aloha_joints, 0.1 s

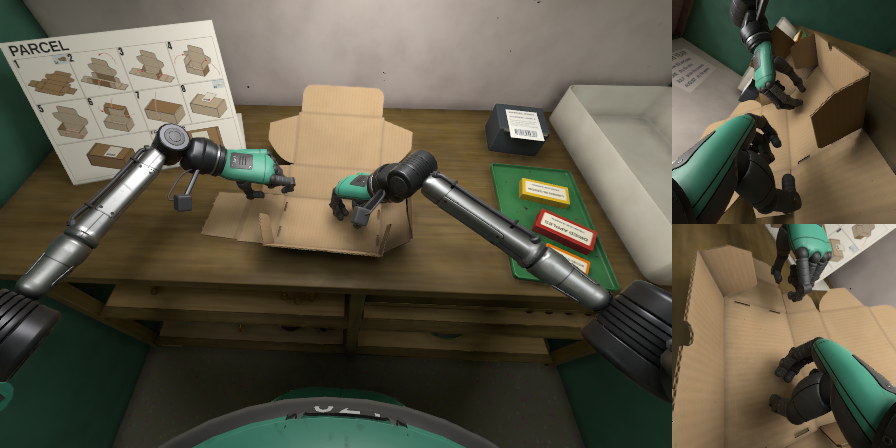R joints 42 26 -56 92 46 -57 -3, 494 -3 18, 0 0 -100, 63 78 0, 24, tips 15 27 124, 24 66 125, 6 66 125, -10 40 66, -21 39 60. L joints 33 36 -30 80 90 -66 -82, 531 164 44, 24 -22 -95, -7 97 -24, 24, tips 16 -20 106, 16 -74 108, 6 -44 74, -10 -40 66, -22 -39 60. Torso joints 295. Base. Head 3 50. Camera 105 3 541, 58 4 -81, 6 -100 0
[0.580, 0.636, -0.516, 1.389, 1.574, -1.144, -1.433, 0.25, 0.016, -0.020, 0.106, 0.016, -0.074, 0.108, 0.006, -0.044, 0.074, -0.010, -0.040, 0.066, -0.022, -0.039, 0.060, 0.727, 0.458, -0.976, 1.598, 0.802, -0.993, -0.044, 0.25, 0.015, 0.027, 0.124, 0.024, 0.066, 0.125, 0.006, 0.066, 0.125, -0.010, 0.040, 0.066, -0.021, 0.039, 0.060, 0.295, 0.000, 0.000, 0.000, 0.056, 0.879]

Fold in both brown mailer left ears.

[0.593, 0.566, -0.413, 1.184, 1.714, -1.147, -1.817, 0.25, 0.016, -0.020, 0.107, 0.017, -0.074, 0.108, 0.006, -0.043, 0.074, -0.010, -0.040, 0.066, -0.021, -0.039, 0.060, 0.715, 0.456, -0.981, 1.581, 0.799, -0.969, -0.052, 0.22, 0.017, 0.030, 0.124, 0.024, 0.066, 0.125, 0.006, 0.067, 0.125, -0.010, 0.040, 0.066, -0.021, 0.039, 0.059, 0.295, 0.000, 0.000, 0.000, 0.056, 0.879]
